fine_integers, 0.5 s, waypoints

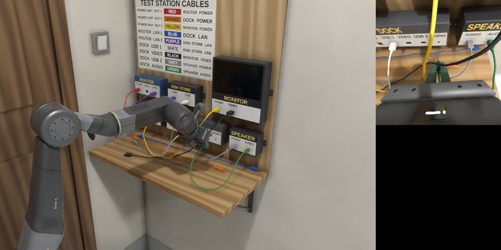R 689 -136 908, 70 7 -71, 9 -100 0, 10. Base. Camera -201 -777 1426, 72 58 -37, 63 -78 0
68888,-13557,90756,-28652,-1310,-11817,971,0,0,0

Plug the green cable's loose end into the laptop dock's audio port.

72719,-13479,91038,-28939,-261,-11954,0,10,0,3
